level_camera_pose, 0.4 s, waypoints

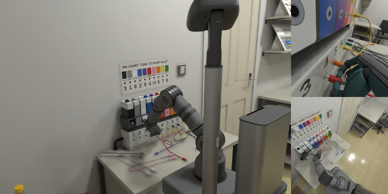R 28 633 1319, -32 82 48, 84 0 55, 2, tips 15 28 91, 18 48 92, 5 37 53. Base. Camera 696, -1 26 96, 100 5 0
R507658580468582548584500555002t500500500i500500500m500500500 B500500500

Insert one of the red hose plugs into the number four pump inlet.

R507658580468582548583500555000t501504498i499495497 B500501500
